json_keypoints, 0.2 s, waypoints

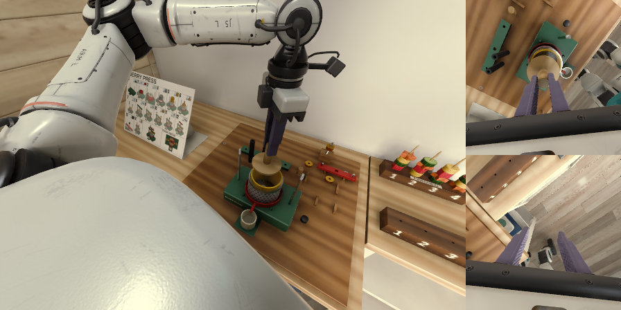R 490 -279 205, 0 -1 -100, -50 -87 0, 60. L 421 226 255, 0 0 -100, -58 -81 0, 21. Base. Head 46 45. Camera 127 59 550, 49 51 -71, 72 -69 0
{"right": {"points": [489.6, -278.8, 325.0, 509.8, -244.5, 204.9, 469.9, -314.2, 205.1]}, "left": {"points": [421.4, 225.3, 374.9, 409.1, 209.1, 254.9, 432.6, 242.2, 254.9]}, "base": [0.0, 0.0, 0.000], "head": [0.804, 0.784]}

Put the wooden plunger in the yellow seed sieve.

{"right": {"points": [489.8, -278.3, 325.3, 509.8, -243.8, 205.2, 470.3, -313.7, 205.4]}, "left": {"points": [418.2, 220.0, 351.2, 410.5, 205.7, 231.2, 429.0, 231.7, 231.2]}, "head": [0.802, 0.767]}
